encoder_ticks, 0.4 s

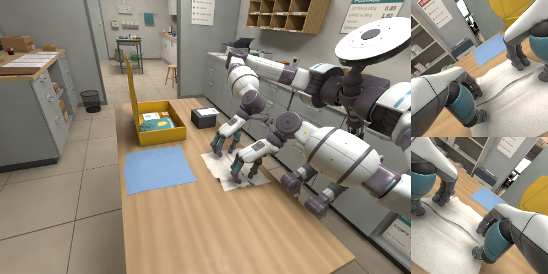R joints 139 43 -109 121 53 -69 85, 723 -77 22, 4 0 -100, 100 6 4, 37, tips 21 30 153, 30 87 155, 6 87 155. L joints 110 45 -75 121 46 -86 70, 728 90 21, 4 0 -100, -100 4 -4, 37, tips 21 -30 152, 30 -87 154, 6 -88 154. Torso joints 295. Base. Camera 1122 535 525, -37 -77 -52, -92 39 7
3627,2539,812,3426,2654,1262,3015,37,21,30,153,30,87,155,6,87,155,3299,2559,1197,3421,2568,1074,2840,37,21,-30,152,30,-87,154,6,-88,154,295,0,0,2048

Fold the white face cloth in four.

3624,2541,810,3429,2647,1262,3019,12,23,50,148,30,75,151,6,80,153,3296,2560,1196,3424,2564,1075,2842,9,23,-51,148,29,-73,151,6,-79,152,294,0,0,2048
